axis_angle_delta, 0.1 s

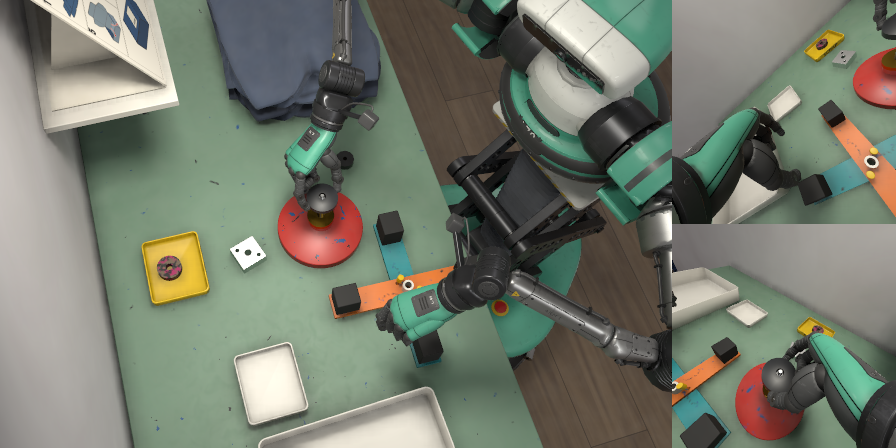R 516 -115 143, -2 43 -90, 100 4 0, 35, tips 16 12 124, 15 79 126, 6 45 63, -10 43 56, -22 42 50. L 523 166 153, 0 1 -100, -95 31 0, 40, tips 15 -9 124, 15 -85 125, 6 -43 74, -10 -40 66, -22 -38 59. Camera 879 400 1369, -26 -33 -91, -84 54 5

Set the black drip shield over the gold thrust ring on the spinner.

right position: 0.0 0.0 -3.0; rotation: -0.20 0.98 -0.09 0.1; gripper: 1.9; thumb: 0.1 1.7 -0.2; index: 0.2 -1.7 -0.2; middle: 0.0 0.0 0.0; ring: 0.0 0.0 0.0; little: 0.1 -0.1 0.1
left position: 0.0 0.0 0.0; gripper: 4.0; thumb: 0.0 0.0 0.1; index: 0.0 0.0 0.0; middle: 0.0 0.0 0.0; ring: 0.0 0.0 0.0; little: 0.1 0.0 0.0
